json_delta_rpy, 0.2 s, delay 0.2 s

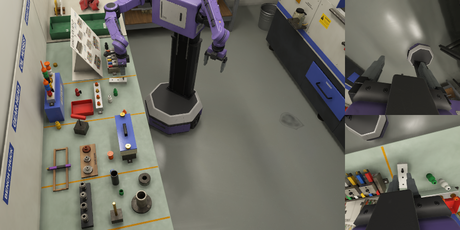R 583 -72 93, 0 0 -100, 72 69 0, 24. L 380 431 246, 0 0 -100, 0 -100 0, 94. Base. Camera 1646 858 1351, -57 -30 -76, -52 85 6

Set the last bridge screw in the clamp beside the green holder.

{"right": {"position": {"x": -0.4, "y": 0.1, "z": -23.0}}}
